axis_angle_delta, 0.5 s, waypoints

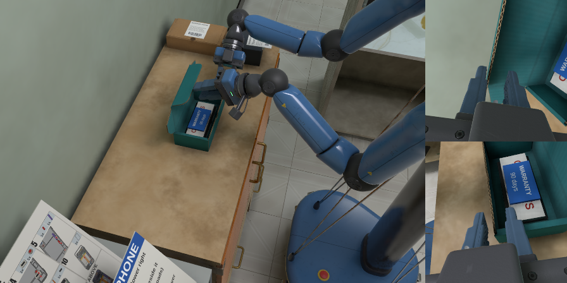R 593 -96 86, 1 81 -59, 100 -1 0, 25. L 625 35 191, 90 -6 -44, -44 -3 -90, 25. Base. Camera 379 818 1040, 16 -58 -80, -96 -27 1

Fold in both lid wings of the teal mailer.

right position: 6.2 -6.5 6.4; rotation: -1.00 0.04 0.03 11.3; gripper: 3.1
left position: 0.0 7.2 0.0; rotation: -0.39 0.88 -0.27 27.2; gripper: 3.1
base: 0.0 0.0 0.0
